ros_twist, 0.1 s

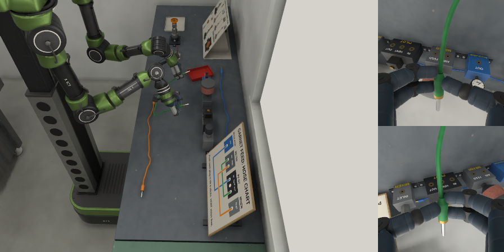R 515 -65 193, 44 27 -86, -6 96 27, 5, tips 0 -9 124, 12 12 130, -12 13 130. L 516 171 192, 47 -20 -86, 4 98 -20, 5, tips 0 9 123, 12 -12 129, -12 -13 130. Base. Camera 574 -1093 1236, -1 66 -75, 100 2 1

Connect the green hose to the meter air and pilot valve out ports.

right_twist: {linear: {x: 0.040, y: 0.020, z: -0.157}, angular: {x: 0.27, y: 0.37, z: 0.10}}
right_gripper: {position: 0.000}
right_thumb: {thumb_x: 0.000, thumb_y: 0.000, thumb_z: 0.000}
right_index: {index_x: 0.000, index_y: 0.000, index_z: 0.000}
right_middle: {middle_x: 0.000, middle_y: 0.000, middle_z: 0.000}
left_twist: {linear: {x: 0.038, y: -0.016, z: -0.156}, angular: {x: -0.47, y: 0.43, z: -0.13}}
left_gripper: {position: 0.000}
left_thumb: {thumb_x: 0.000, thumb_y: 0.000, thumb_z: 0.000}
left_index: {index_x: 0.000, index_y: 0.000, index_z: 0.000}
left_middle: {middle_x: 0.000, middle_y: 0.000, middle_z: 0.000}
cmd_vel: {linear: {x: 0.000, y: 0.000}, angular: {z: 0.00}}
